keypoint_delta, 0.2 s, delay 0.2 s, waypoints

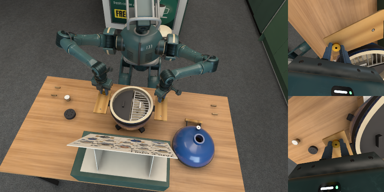R -193 918 631, 0 100 -1, 96 -1 -29, 23. L 158 919 597, -1 100 -1, -69 -1 -72, 25. Base. Camera 1879, 5 83 56, 100 -5 0

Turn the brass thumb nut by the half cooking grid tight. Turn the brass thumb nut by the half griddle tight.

R500499500510501497491501503 L502502499507500506493500491 B500500500
